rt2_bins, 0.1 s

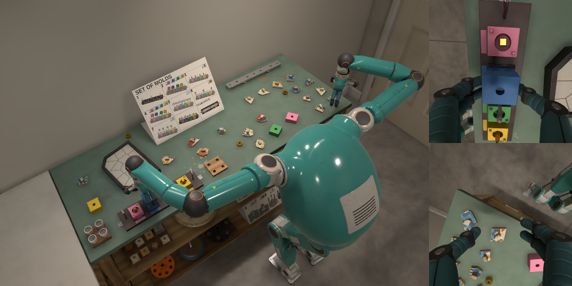R 287 -390 108, 0 -1 -100, -51 86 0, 67, tips 0 -43 145, 12 42 147, -12 42 147. L 371 641 77, 0 -1 -100, 100 -1 0, 50, tips 0 33 145, 12 -34 147, -12 -34 147. Base. Camera -495 777 1354, 56 -32 -76, -56 -82 -7

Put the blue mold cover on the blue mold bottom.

0 128 128 128 128 128 128 117 128 128 128 128 128 128 128 128 128 128 128 126 129 128 128 184 128 128 128 128 128 128 128 128 128 128 128 128
